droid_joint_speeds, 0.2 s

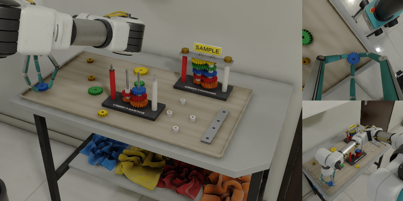R joints 74 13 -92 119 68 -94 -11, 404 107 38, 0 0 -100, -45 89 0, 38, tips 0 -23 199, 25 14 199, -21 12 198. Torso joints 290. Base. Camera -379 -822 739, 71 43 -55, 52 -85 0

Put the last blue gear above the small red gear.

[0.06, 0.08, 0.18, 0.14, 0.12, -0.13, 0.74, 0.87, 0.000, 0.000, 0.000, 0.000, 0.000, 0.000, 0.000, 0.000, 0.000, -0.001, 0.000, 0.000, 0.00]
